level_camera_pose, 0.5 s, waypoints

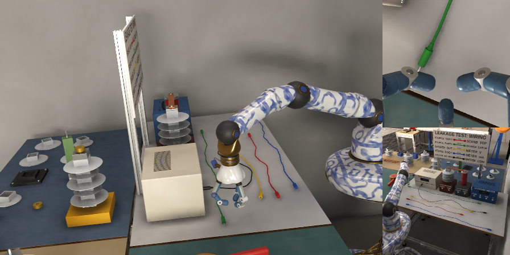R 70 726 1234, 0 100 0, 100 0 4, 27, tips 0 -22 132, 18 11 132, -18 10 132. Base. Camera 787, -3 34 94, 100 9 0
R518681559500600500600500504027t500500500i500500500m500500500 B500500500

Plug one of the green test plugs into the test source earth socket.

R510692559486599500599514506027
